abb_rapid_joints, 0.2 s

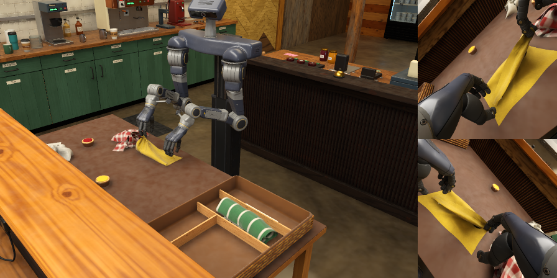R joints -24 -3 12 122 4 -81 -5, 400 -117 88, 1 0 -100, 95 31 1, 52, tips 15 13 124, 24 81 125, 6 81 125, -10 40 66, -22 39 60. L joints 25 -9 -43 116 -10 -71 5, 401 86 47, 2 0 -100, -98 19 -2, 35, tips 16 -23 124, 21 -73 125, 4 -74 125, -13 -74 122, -28 -76 109. Torso joints 649. Base. Camera 1514 1401 964, -65 -62 -44, -69 72 0
T_ROB_R: MoveAbsJ [-23.9,-3.1,12.0,122.0,4.0,-81.3,-4.9], vmax, fine, tool0;
T_ROB_R: g_MoveTo 52.1;
T_ROB_R: Set_thumb [15.1,13.5,124.2];
T_ROB_R: Set_index [23.7,80.6,125.4];
T_ROB_R: Set_middle [6.5,80.5,125.0];
T_ROB_R: Set_ring [-9.5,40.1,66.0];
T_ROB_R: Set_little [-21.6,39.2,60.0];
T_ROB_L: MoveAbsJ [24.7,-8.8,-43.1,115.7,-10.0,-70.9,5.2], vmax, fine, tool0;
T_ROB_L: g_MoveTo 34.7;
T_ROB_L: Set_thumb [15.6,-23.4,123.7];
T_ROB_L: Set_index [21.1,-72.5,125.2];
T_ROB_L: Set_middle [4.1,-73.6,125.0];
T_ROB_L: Set_ring [-12.6,-74.0,121.8];
T_ROB_L: Set_little [-27.9,-75.5,109.3];
Set_torso [648.9];
Set_base [0.0,0.0,0.0];

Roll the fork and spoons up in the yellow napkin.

T_ROB_R: g_MoveTo 52.2;
T_ROB_R: Set_thumb [15.1,13.1,124.2];
T_ROB_R: Set_index [23.6,80.5,125.4];
T_ROB_R: Set_middle [6.2,80.6,125.0];
T_ROB_R: Set_ring [-9.6,40.1,65.8];
T_ROB_R: Set_little [-21.4,39.2,59.4];
T_ROB_L: MoveAbsJ [27.6,-10.8,-45.3,113.7,-11.2,-67.5,4.8], vmax, fine, tool0;
T_ROB_L: g_MoveTo 34.3;
T_ROB_L: Set_thumb [14.6,-20.4,123.6];
T_ROB_L: Set_index [21.1,-73.5,125.2];
T_ROB_L: Set_middle [4.1,-72.6,124.9];
T_ROB_L: Set_ring [-12.6,-73.8,121.8];
T_ROB_L: Set_little [-27.9,-75.3,109.4];
